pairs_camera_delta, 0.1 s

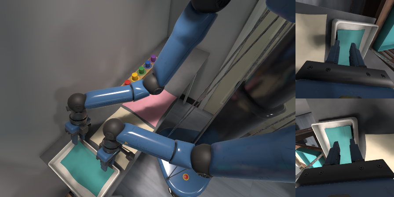R -332 196 677, -26 81 53, 51 -35 78, 29. L -175 287 615, -25 81 53, -52 35 -78, 28. Base. Camera 748, -1 -56 -83

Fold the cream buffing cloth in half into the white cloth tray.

R: position x=+1 y=-5 z=-5 rotation rx=+0.5 ry=+0.6 rz=-0.4 | L: position x=+1 y=-6 z=-5 rotation rx=+0.6 ry=+0.2 rz=-0.2 | base forward=+0 left=+0 turn_left=+0.0
